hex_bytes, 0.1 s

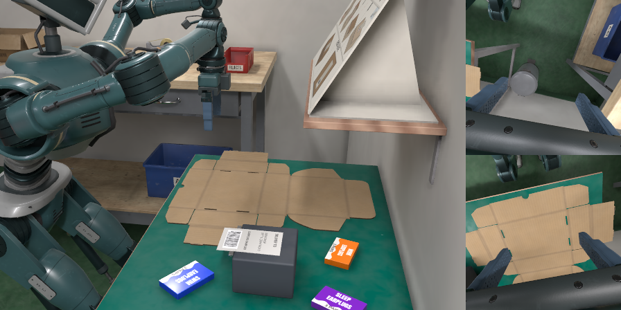R -53 383 1140, 0 100 0, 14 0 99, 110. L -71 344 1590, 0 100 0, 14 0 99, 110. Base. Camera 568, 0 39 92, 100 1 0

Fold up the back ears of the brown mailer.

80080080080080080000080280F81A80D7F880F000800800800
